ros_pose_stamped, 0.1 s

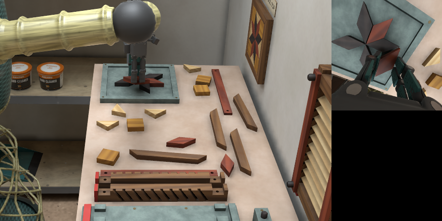R 625 90 81, 0 -1 -100, 8 -100 1, 38. Base. Camera 407 -1704 1005, 16 85 -51, 99 -16 4
pose: {position: {x: 0.6252, y: 0.0904, z: 0.0808}, orientation: {x: 0.999, y: 0.038, z: -0.002, w: 0.005}}
gripper: {position: 0.0378}
base: {forward: 0.0000, left: 0.0000, turn_left: 0.000}

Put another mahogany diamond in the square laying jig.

pose: {position: {x: 0.6094, y: 0.1393, z: 0.0816}, orientation: {x: 1.000, y: 0.003, z: -0.001, w: 0.000}}
gripper: {position: 0.0340}
